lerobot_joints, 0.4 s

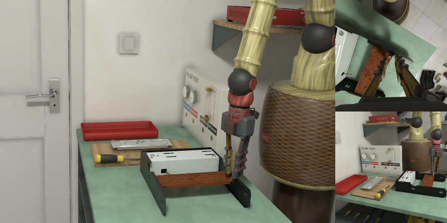R joints -30 18 47 97 0 18 -1, 431 229 97, 0 0 -100, -50 86 0, 23. Torso joints 418. Camera 976 1344 620, -27 -92 -27, -96 26 5
{"j1.pos": -29.7, "j2.pos": 18.1, "j3.pos": 47.0, "j4.pos": 96.9, "j5.pos": 0.3, "j6.pos": 17.8, "j7.pos": -0.8, "grip.pos": 18, "t1.pos": 417.5}

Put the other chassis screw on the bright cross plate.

{"j1.pos": -29.4, "j2.pos": 18.1, "j3.pos": 47.1, "j4.pos": 97.0, "j5.pos": 0.3, "j6.pos": 17.7, "j7.pos": -1.0, "grip.pos": 18, "t1.pos": 417.5}
